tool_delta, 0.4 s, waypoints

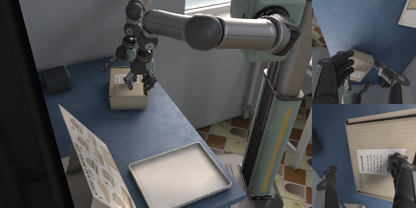R -155 912 1375, -28 96 -2, 96 28 7, 126, tips 0 -75 145, 23 74 146, 0 75 146, -23 74 146. L -58 807 1131, -15 97 20, -91 -6 -41, 46, tips 0 32 145, 23 -31 147, 0 -31 147, -23 -31 147. Base. Camera 1820, 1 62 78, 100 -1 0

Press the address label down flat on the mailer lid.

R500500498502500500500t500500500i500500500m500499500r500499500 L500500500500500500501t500500500i500500500m500500500r500500500 B500500500
